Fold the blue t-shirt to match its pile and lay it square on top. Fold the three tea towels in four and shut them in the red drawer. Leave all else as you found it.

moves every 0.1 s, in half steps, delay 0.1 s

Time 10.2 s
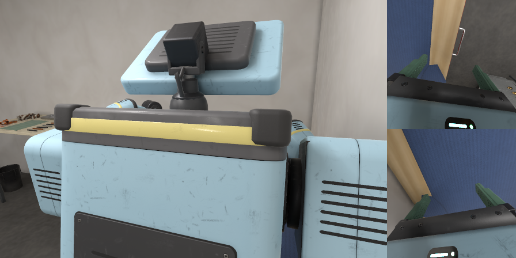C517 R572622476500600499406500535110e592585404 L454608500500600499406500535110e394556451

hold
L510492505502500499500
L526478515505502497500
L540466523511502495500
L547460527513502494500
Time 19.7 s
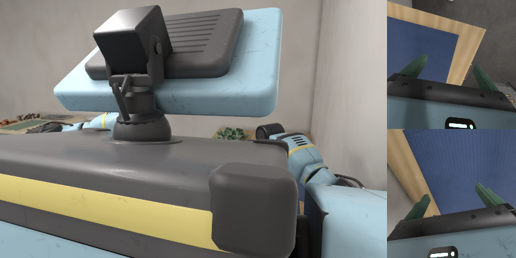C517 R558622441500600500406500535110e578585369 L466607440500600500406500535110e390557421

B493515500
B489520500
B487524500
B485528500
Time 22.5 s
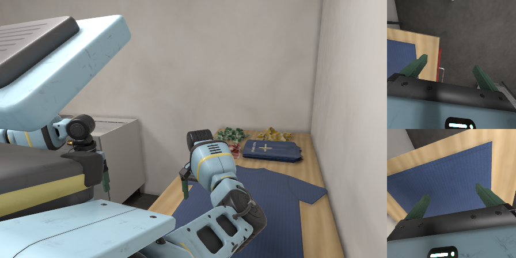C517 R500622433500600499409500541110e516585360 L408607438500600500409500541110e332558424

B500523483
B501525481
B501528480
B500529479
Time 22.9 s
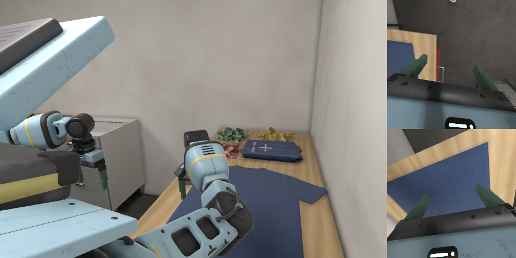C517 R497622433500600500411500546110e508585359 L405607443500600500411500546110e328558434

B500530478
B501532477
B501533476
B501534474
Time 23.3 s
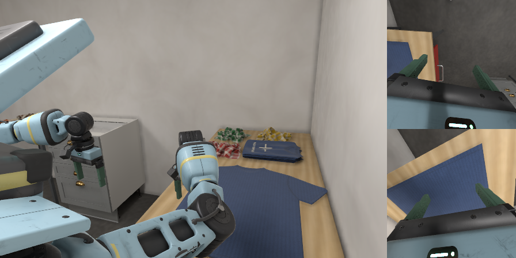C517 R492622433500600500415500552110e499585358 L402607449500600500415500552110e324558446

B501535474
B501536473
B501537473
B501538472
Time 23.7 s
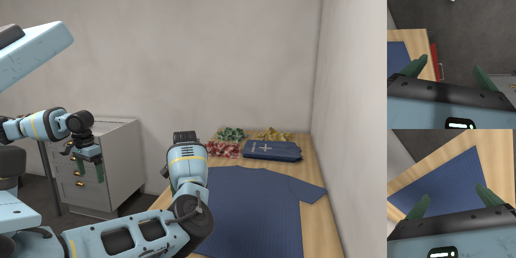C517 R488622433500600500419500559110e488585358 L399607457500600500419500559110e321558460

B501539472
B501539471
B501539471
B501539471
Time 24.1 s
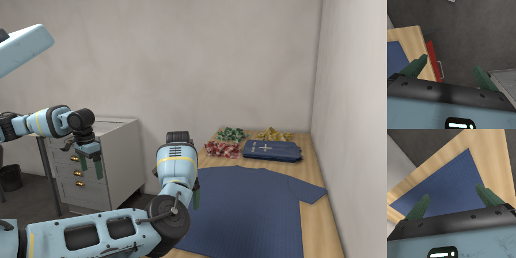C517 R482622433500600500425500566110e476585359 L396607465500600500425500566110e319558475

B501539471
B501540471
B501540471
B501539471
